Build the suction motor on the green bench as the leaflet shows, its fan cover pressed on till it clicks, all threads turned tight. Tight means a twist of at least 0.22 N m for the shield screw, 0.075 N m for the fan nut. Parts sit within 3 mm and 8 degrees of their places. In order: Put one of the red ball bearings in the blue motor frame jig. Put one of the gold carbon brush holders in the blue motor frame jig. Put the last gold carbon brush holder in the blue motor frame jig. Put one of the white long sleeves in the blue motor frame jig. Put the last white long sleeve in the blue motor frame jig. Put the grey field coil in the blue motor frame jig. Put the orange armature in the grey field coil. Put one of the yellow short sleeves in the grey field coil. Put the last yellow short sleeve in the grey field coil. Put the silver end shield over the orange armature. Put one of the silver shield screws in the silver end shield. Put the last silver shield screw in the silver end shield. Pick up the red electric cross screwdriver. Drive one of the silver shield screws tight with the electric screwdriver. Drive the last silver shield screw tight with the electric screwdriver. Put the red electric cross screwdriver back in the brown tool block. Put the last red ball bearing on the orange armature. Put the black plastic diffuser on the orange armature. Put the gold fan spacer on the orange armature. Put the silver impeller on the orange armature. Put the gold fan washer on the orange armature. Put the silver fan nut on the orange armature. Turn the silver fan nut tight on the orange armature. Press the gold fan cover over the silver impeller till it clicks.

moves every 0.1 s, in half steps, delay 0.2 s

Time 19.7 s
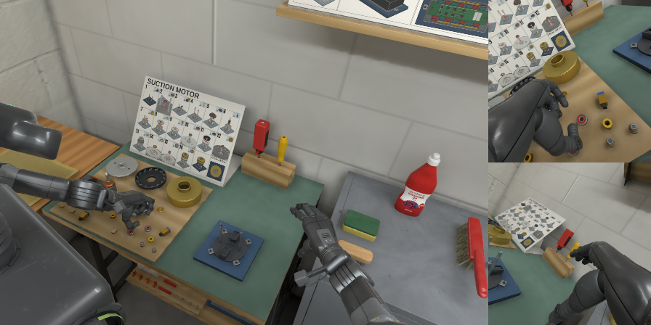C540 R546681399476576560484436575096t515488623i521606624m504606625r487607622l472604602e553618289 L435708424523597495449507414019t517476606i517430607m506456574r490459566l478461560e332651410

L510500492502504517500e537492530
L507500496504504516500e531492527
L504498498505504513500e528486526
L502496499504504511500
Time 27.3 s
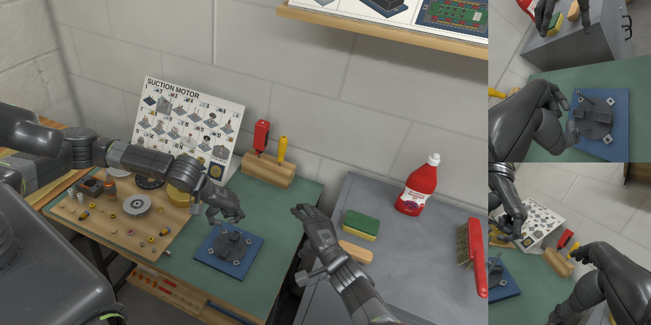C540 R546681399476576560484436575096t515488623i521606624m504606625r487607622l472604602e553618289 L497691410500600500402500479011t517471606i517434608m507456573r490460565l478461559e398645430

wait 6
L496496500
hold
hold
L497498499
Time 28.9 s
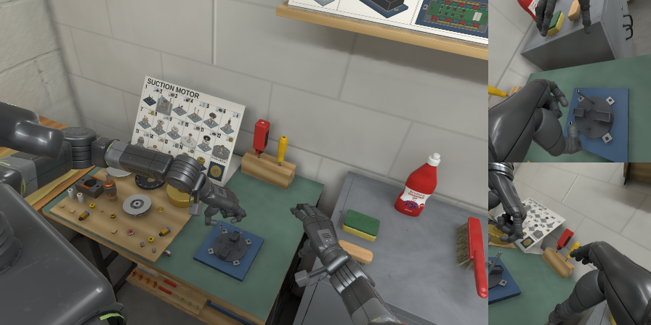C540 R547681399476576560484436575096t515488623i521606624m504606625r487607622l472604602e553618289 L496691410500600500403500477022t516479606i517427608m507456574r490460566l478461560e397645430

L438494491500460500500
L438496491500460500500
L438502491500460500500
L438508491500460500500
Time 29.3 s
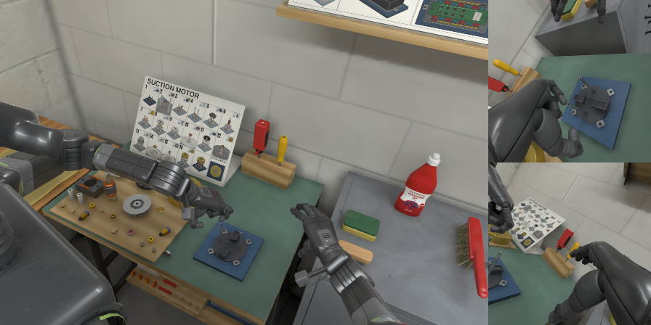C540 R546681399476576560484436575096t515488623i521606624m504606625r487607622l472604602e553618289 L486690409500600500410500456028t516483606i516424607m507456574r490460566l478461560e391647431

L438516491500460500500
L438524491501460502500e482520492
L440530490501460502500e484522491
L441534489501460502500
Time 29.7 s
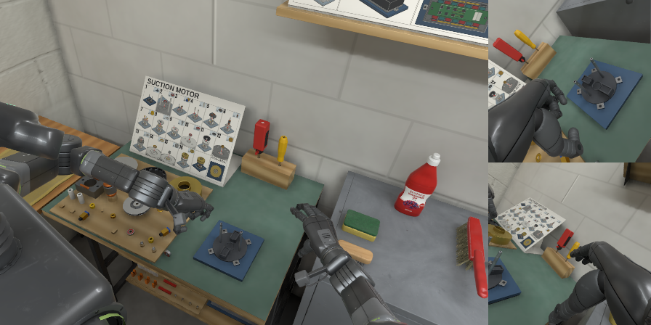C540 R546681399476576560484436575096t515488623i521606624m504606625r487607622l472604602e553618289 L474691407501600500426500433028t516483606i516424607m507456574r490460566l478461560e386651429

L447534491500460500500
L455536493500464500500
L465544494498476501500
L474552494
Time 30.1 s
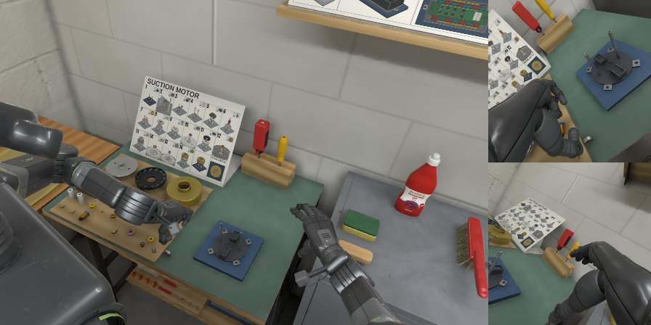C540 R546681399476576560484436575096t515488623i521606624m504606625r487607622l472604602e553618289 L463698405501600500448500415028t516483606i516424607m507456574r490460566l478461560e382657427

L483548498501498502500
L492534498e493508495
L497516499e500502500
L499506498
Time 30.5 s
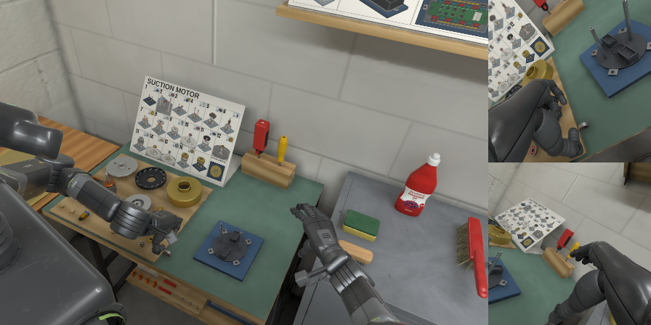C540 R546681399476576560484436575096t515488623i521606624m504606625r487607622l472604602e553618289 L457707404500600500457500410028t516483606i516424607m507456574r490460566l478461560e379662424

hold
hold
hold
L498510501
L501522502
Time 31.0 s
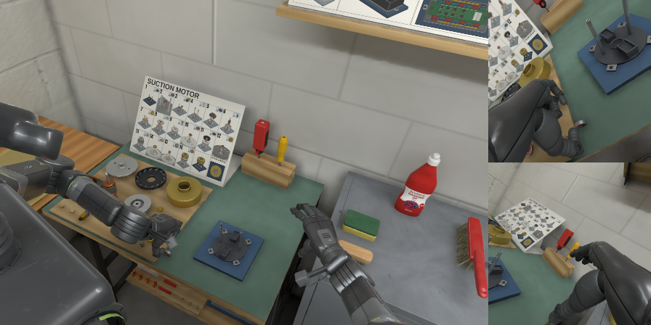C540 R546681399476576560484436575096t515488623i521606624m504606625r487607622l472604602e553618289 L457710404500600500457500410028t516483606i516424607m507456574r490460566l478461560e379662423

L500532504
L501534506
L503522510
L505508513
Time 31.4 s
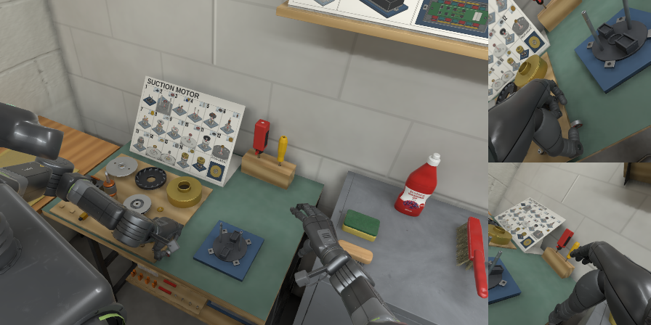C540 R546681399476576560484436575096t515488623i521606624m504606625r487607622l472604602e553618289 L458715405500600500457500410028t516483606i516424607m507456574r490460566l478461560e378663423

L506500515
L503498514
L499490503
L493484492
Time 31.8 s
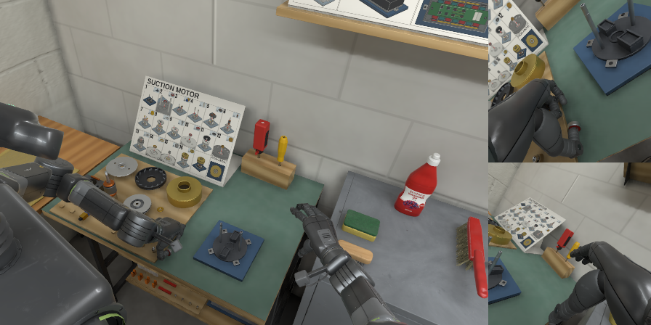C540 R546681399476576560484436575096t515488623i521606624m504606625r487607622l472604602e553618289 L459717408500600500457500410028t516483606i516424607m507456574r490460566l478461560e378664422

L491482484
L490482482e504494503
L493488488
L496494493
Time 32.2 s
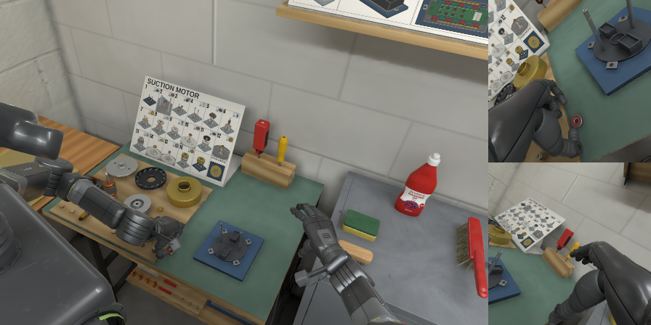C540 R546681399476576560484436575096t515488623i521606624m504606625r487607622l472604602e553618289 L458715406500600500457500410028t516483606i516424607m507456574r490460566l478461560e378664423

hold
hold
hold
L498504501502496504500t500495500i500505500
L498510501504490507500
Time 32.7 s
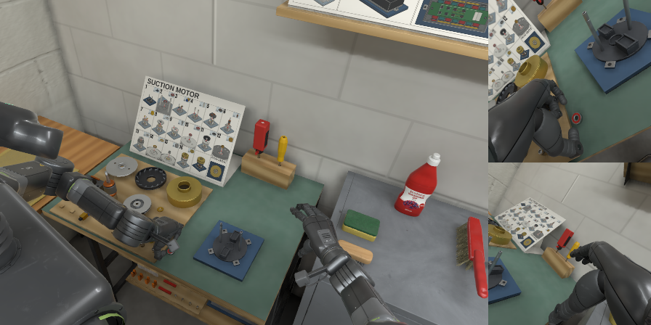C540 R546681399476576560484436575096t515488623i521606624m504606625r487607622l472604602e553618289 L458714405500600500457500410028t516483606i516424607m507456574r490460566l478461560e378663423

L500520500503490510500i501505500
L499524498502492508500
L497524499503494505500t501499500
L497518499t500501500i500502500r500500499
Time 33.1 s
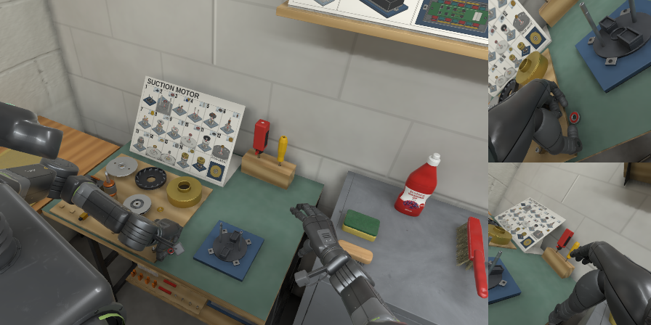C540 R546681399476576560484436575096t515488623i521606624m504606625r487607622l472604602e553618289 L458717405495600502462500408021t516478606i517429607m507456574r490460566l478461560e381665422

Lt500502500i500500501r500501500
L497502499t500500499i500501500r500501500
L497502499t501498500i500499501r500500501
hold
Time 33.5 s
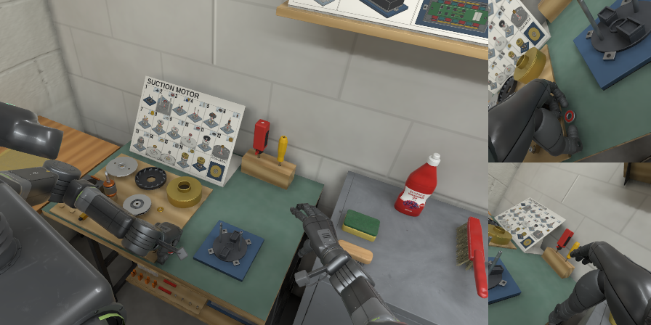C540 R546681399476576560484436575096t515488623i521606624m504606625r487607622l472604602e553618289 L457720405494600503464500407021t516479606i517430607m507456574r490460566l478461560e383667420

Lt500499500
hold
Li499499501
hold
Li499498501
Lt500495500i500504501
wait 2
Lt501498500i501504500
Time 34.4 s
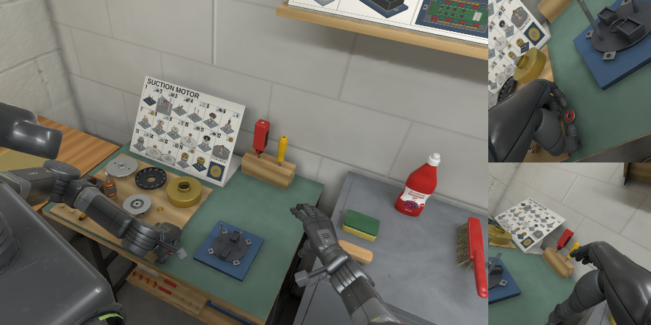C540 R546681399476576560484436575096t515488623i521606624m504606625r487607622l472604602e553618289 L457720405494600503464501407018t517476606i517430607m507456574r490460566l478461560e383667420

Li501504500
Lt500498500i500504501
Lt500497500i500504501
Lt500497500i500504501
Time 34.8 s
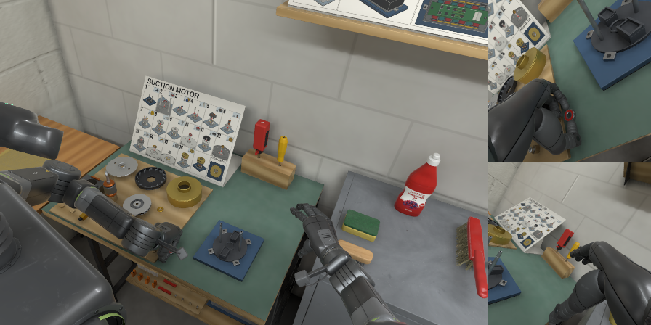C540 R546681399476576560484436575096t515488623i521606624m504606625r487607622l472604602e553618289 L458720405494600503464500407011t517471606i518436607m507456574r490460566l478461560e383667420

Lt500500499i500501500r500500499
Lt500498499i500502499m500500498r500500497l501500498
Lt501497498i501503498m500500497
Lt501495499i501504499m500500497r500500497l501500497
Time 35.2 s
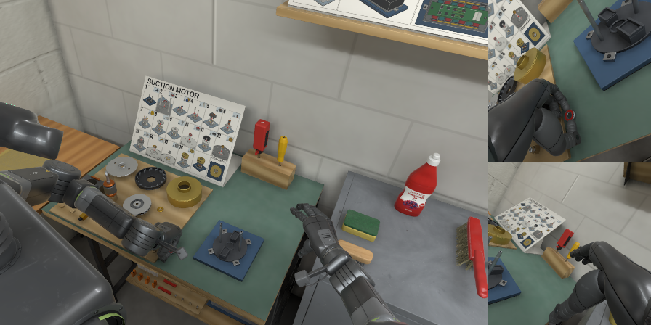C540 R546681399476576560484436575096t515488623i521606624m504606625r487607622l472604602e553618289 L458720405494600503464500407009t517471606i518438607m507456574r490460566l478461560e383667420

Li501505499m500500497r500500497
Lm500500497r500500497l501500498
Lm500500497r500500497l500500498
Lm500500497r500500497l500500498
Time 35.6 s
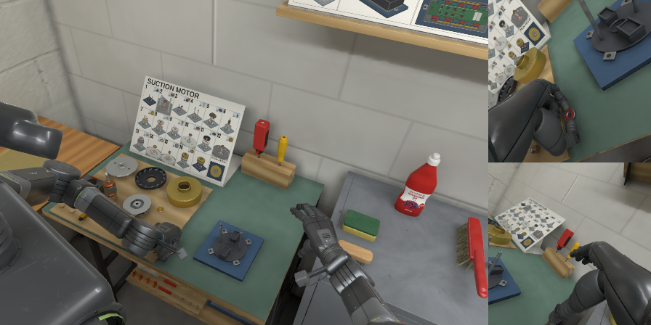C540 R546681399476576560484436575096t515488623i521606624m504606625r487607622l472604602e553618289 L457720405494600503464501407007t518469606i518438607m507456570r490460562l479461556e383667420

hold
L497500499m500500497r500499497l500499498
L497488499
L497472499
L497440499m500499498r499499499l500499498e509478516
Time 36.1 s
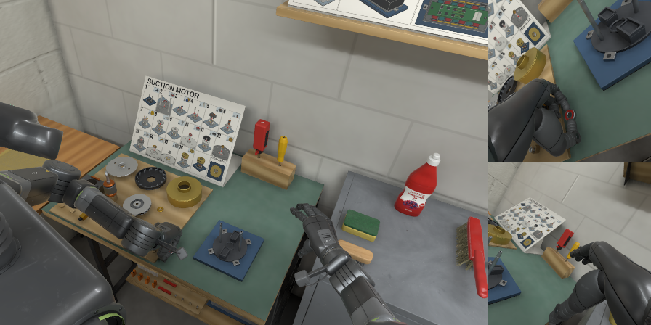C540 R546681399476576560484436575096t515488623i521606624m504606625r487607622l472604602e553618289 L457720405494600503464500407007t518469606i518438607m507456566r490460559l479460554e383667420

L500414500e516470521
L509398500e528466521
L522398502500506500500r500499499l500499499e537464521
L545416503500530500500
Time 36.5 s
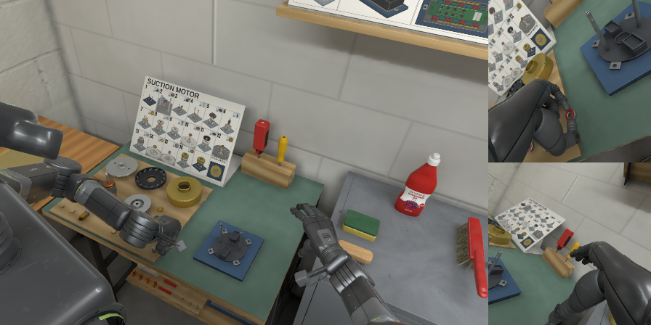C540 R546681399476576560484436575096t515488623i521606624m504606625r487607622l472604602e553618289 L457710405494600503464500407008t518469607i518438608m507455563r490459557l478459551e384663423

L569442505498554501500
L589462508500566500500
L599474509500570500500
L603480509499572498500
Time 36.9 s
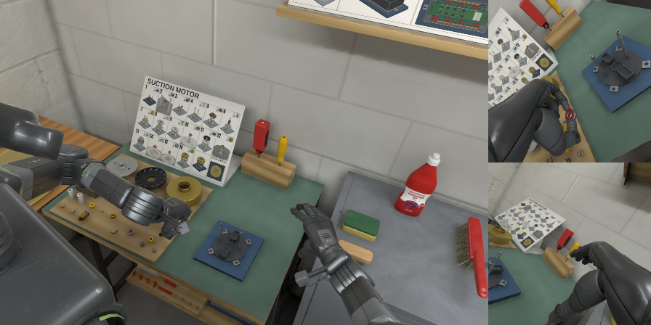C540 R546681399476576560484436575096t515488623i521606624m504606625r487607622l472604602e553618289 L466693406494600504447500415008t518469607i518438608m507455563r490458556l478458551e391655427

L602484507499572498500e533464509
L596492509501570497500
L586506507501566497500
L563538506498546496500
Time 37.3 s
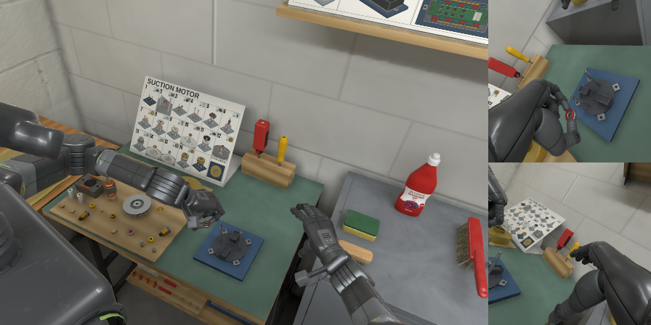C540 R546681399476576560484436575096t515488623i521606624m504606625r487607622l472604602e553618289 L486689408495600506414499449008t518469607i518438608m507455563r490458556l478458551e397648429

L542568506498526496500
L518590504
L504594500
L497578499e498534485
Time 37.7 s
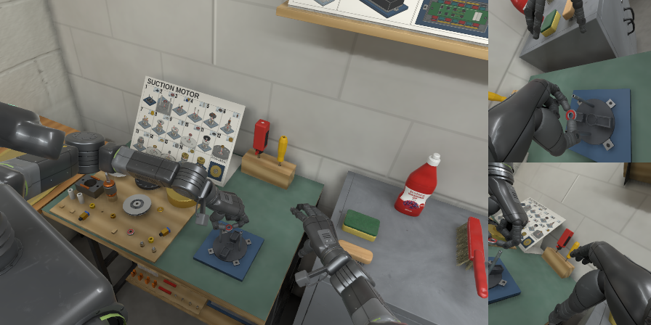C540 R547681399476576560484436575096t515488623i521606624m504606625r487607622l472604602e553618289 L501695409498600507402499481008t518469607i518438608m507455563r490458556l478458551e403648428

L496550497
L497522499
hold
hold
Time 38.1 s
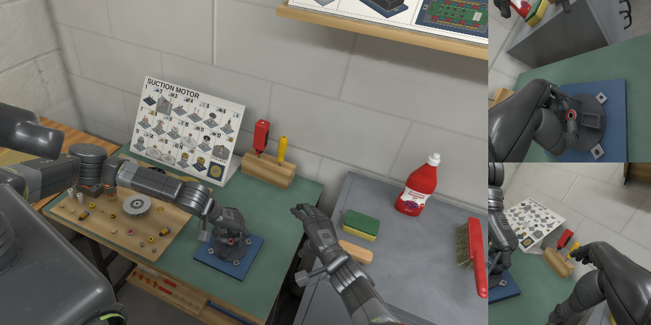C540 R546681399476576560484436575096t515488623i521606624m504606625r487607622l472604602e553618289 L502710410499600507402500481008t518469607i518438608m507455563r490458556l478458551e403654425

hold
hold
L492512498497500506500
L490512499490502510500
L490514499483502511500
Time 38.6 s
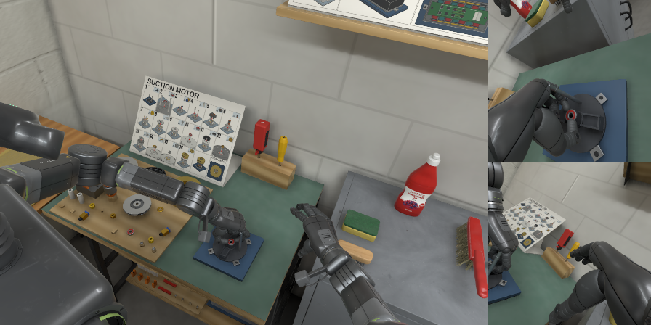C540 R546681399476576560484436575096t515488623i521606624m504606625r487607622l472604602e553618289 L502710410500600506402501481008t518469607i518438608m507455563r490458556l478458551e403655425

L493514499483502511500
L495514498489500509500
L497508499
L497506499
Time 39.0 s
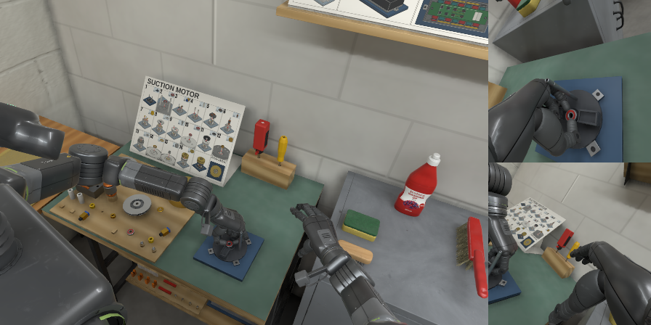C540 R546681399476576560484436575096t515488623i521606624m504606625r487607622l472604602e553618289 L501713409493600495402492482008t518469607i518438608m507455563r490458556l478458551e403654425

hold
Lt499497498i501505497r500499500
hold
hold
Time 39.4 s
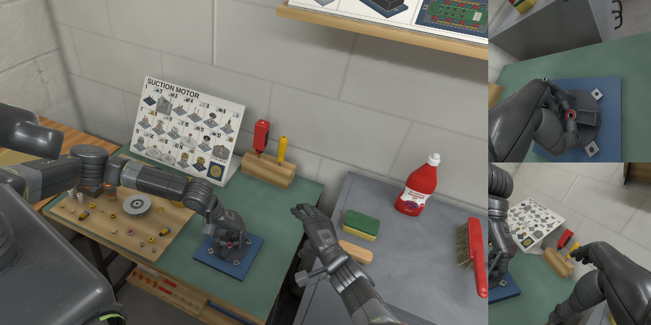C540 R546681399476576560484436575096t515488623i521606624m504606625r487607622l472604602e553618289 L501714409492599494402491482007t518469606i518438608m507455563r490458556l478458551e404655425

L498498501505500497500
L499496503509500495500
hold
hold
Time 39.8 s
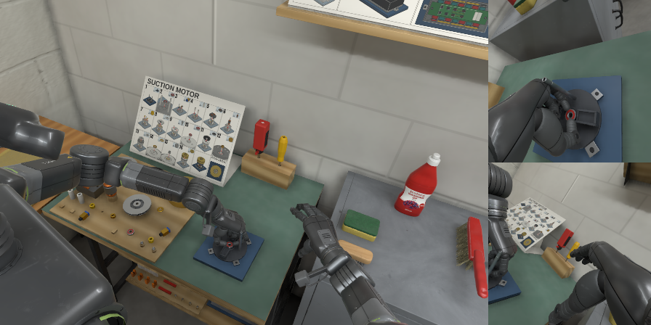C540 R547681399476576560484436575096t515488623i521606624m504606625r487607622l472604602e553618289 L501714409493600496402492482007t518469606i518438608m507455563r490457556l478458551e404655425

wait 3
L500498500501500502500
L500498500502500504500
hold
hold
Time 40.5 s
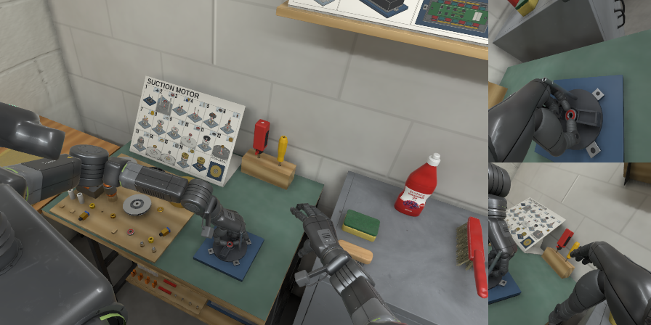C540 R546681399476576560484436575096t515488623i521606624m504606625r487607622l472604602e553618289 L501714410493600497402493482007t518469606i518438608m507455563r490457556l478458551e404655425

Lt500498499i501504498
Lt500499500i500501500
Lt500501500i500499500
Lt500502500i500498500
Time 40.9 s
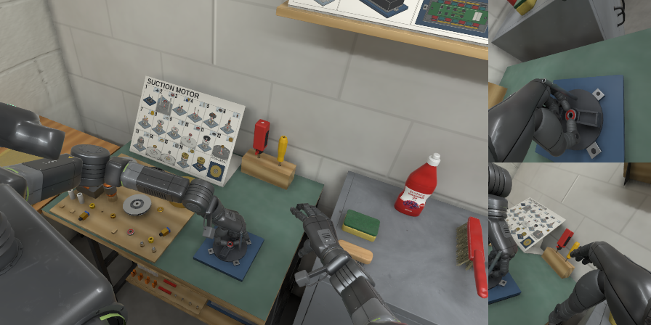C540 R546681399476576560484436575096t515488623i521606624m504606625r487607622l472604602e553618289 L501714410492600498402492482007t518469606i518438608m507455563r490457556l478458551e405655425

Lt500503500i500497500
Lt500503500i500497500
Lt499504500i499495500m500500502r500501501l500501501
Lm500501506r500502504l501503503
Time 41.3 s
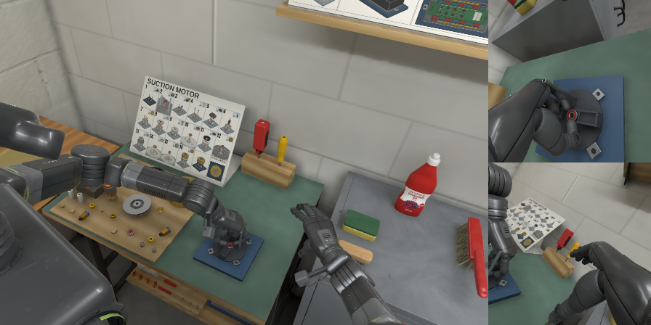C540 R546681399476576560484436575096t515488623i521606624m504606625r487607622l472604602e553618289 L501714410492600498402492482010t518471607i519436608m507455563r490457556l478458551e405655425

Ll501502505
Lm500500506r500501507l500501503
Lm500500506l500499504
Lr500500504l500501504
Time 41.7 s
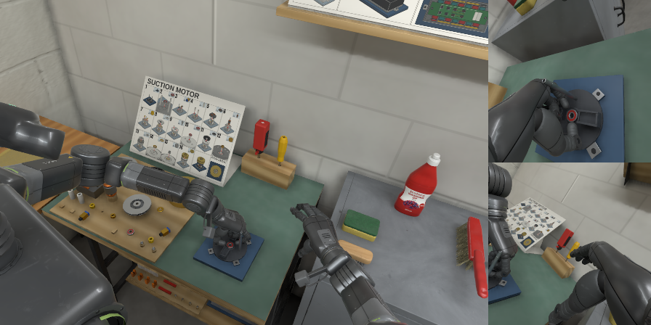C540 R546681399476576560484436575096t515488623i521606624m504606625r487607622l472604602e553618289 L501714410492600498402492482016t517475606i518431608m507456568r490459559l479460554e405655425

Lr500500502l501501504
Lr500500502
hold
hold
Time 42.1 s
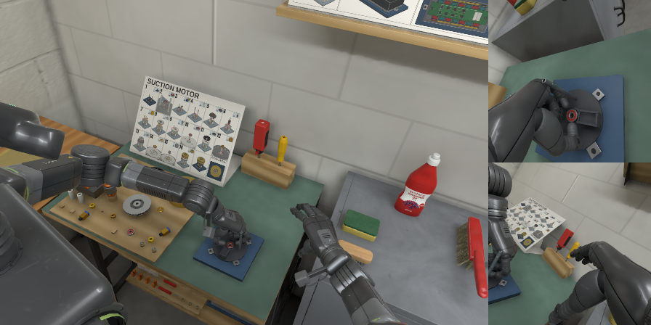C540 R546681399476576560484436575096t515488623i521606624m504606625r487607622l472604602e553618289 L501714410492600498402492482016t517475607i518431608m507456574r490459565l479461559e405655425

L497488499
L497474499
L497452499
L497440499
L498446501
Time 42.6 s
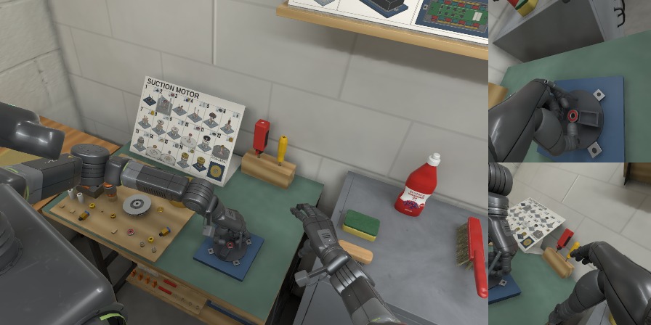C540 R546681399476576560484436575096t515488623i521606624m504606625r487607622l472604602e553618289 L501712410492600498402492482016t517475607i518431608m507456574r490459566l479461559e405654425

L498462501e503476510
L498480501
hold
hold
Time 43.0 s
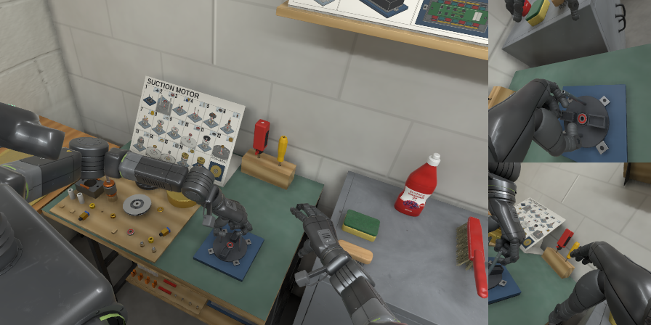C540 R546681399476576560484436575096t515488623i521606624m504606625r487607622l472604602e553618289 L502702410492600498402492482016t517475607i518431608m507456574r490459566l479461559e405649427

hold
Lt500500501i499499502
Lt501506508i498492510
Lt501519517i497478517
Lt500530516i499471514
Lt498530508i500476506
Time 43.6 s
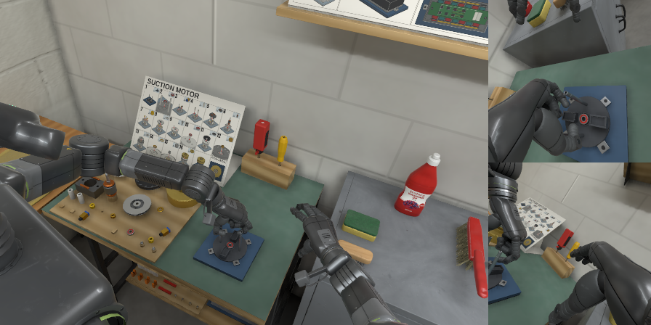C540 R546681399476576560484436575096t515488623i521606624m504606625r487607622l472604602e553618289 L502701410492600498402492482022t517478612i516426615m507456574r490459566l479461559e405648427

Li501486498
Lt498509498
hold
hold
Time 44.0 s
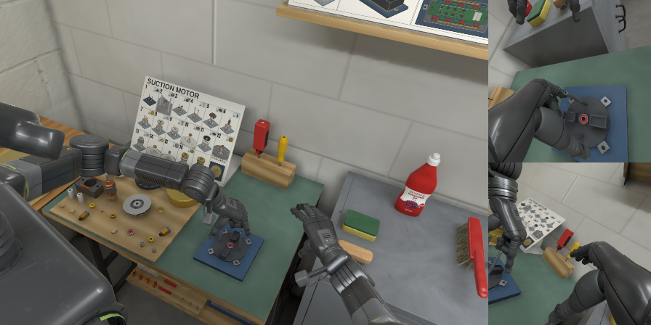C540 R546681399476576560484436575096t515488623i521606624m504606625r487607622l472604602e553618289 L502701410492600498402492482069t516511623i515398625m507456574r490459566l479461559e405648427

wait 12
L497486499t500492501i500503500
L496470500t500486501i500508500
L491442500t500485501i500509500
L483422502t500487500i500506499
L464412506t500487500i500508499
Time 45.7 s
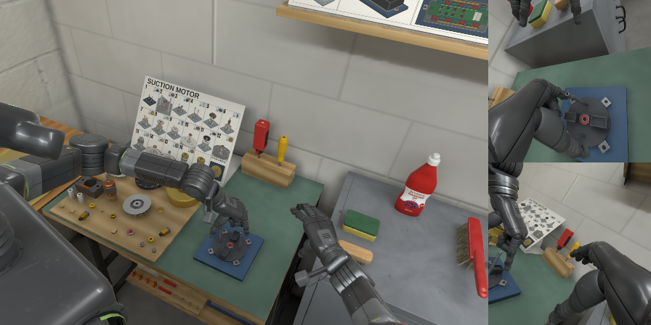C540 R546681399476576560484436575096t515488623i521606624m504606625r487607622l472604602e553618289 L501699410492600498402492482060t515505624i515404627m507456574r490459566l479461559e405647428

L441416512500504500500t500487500i500511500
L413442516499512498500t500487500i500511500
L394470520499520498500t500490500i500512500
L386500522499522498500t500491500i500512500e381488508
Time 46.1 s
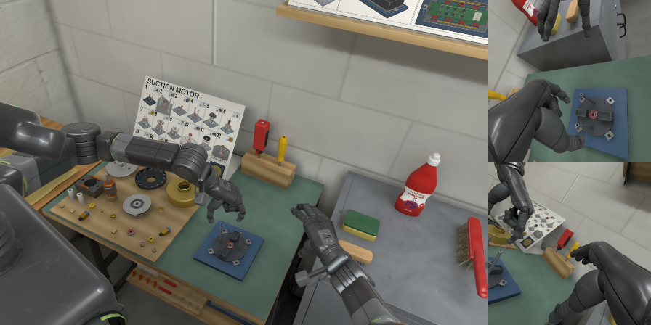C540 R547681399476576560484436575096t515488623i521606624m504606625r487607622l472604602e553618289 L495683411492600498402492482038t515488624i515415625m507456574r490459566l479461559e400640431

L386514522499522498500t500492500i500511500
L387520519499518498500t500499499i500504499
L385522520499518498500t500501500i500502500
L388520521499518498500t500501500
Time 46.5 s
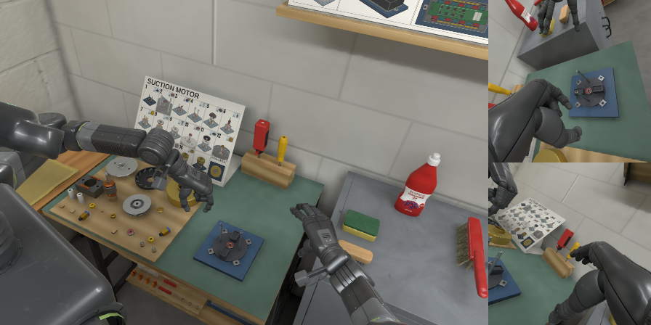C540 R546681399476576560484436575096t515488623i521606624m504606625r487607622l472604602e553618289 L474681415494600500400494496019t515476624i515430626m507456574r490459566l479461559e377637434

L388520521499518498500t500496500i500505500r500500499
L388520521499516498500t500499500i499502500r500501500
L388522521499516498500t500499500i500502500
L388522521499516498500t501495499i501505499m499500499r500500499l500500499
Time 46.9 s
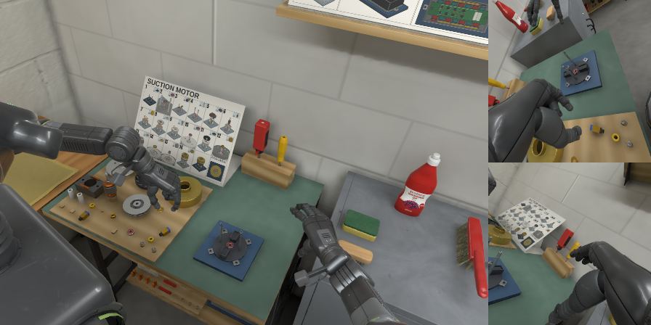C540 R546681399476576560484436575096t515488623i521606624m504606625r487607622l472604602e553618289 L452685419496600500400496508017t515476624i515432626m507456574r490459566l479461559e352635428

L387520519500518500500t500498500i500499500m499500501r500499500l500500501
L388518521500518500500l500500501
L391520521499518498500m500500501r500500501l500500501
L391520521499516498500
